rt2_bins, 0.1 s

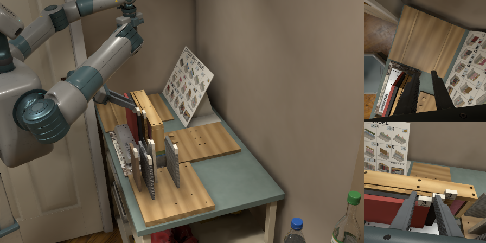R 551 94 253, 77 -28 -57, -35 -94 0, 38. L 753 366 373, 0 0 -100, 99 16 0, 26. Base. Camera -294 -1380 1146, 52 69 -51, 78 -62 -4

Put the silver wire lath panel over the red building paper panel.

0 126 119 131 132 129 125 200 128 128 128 128 128 128 203 128 128 128
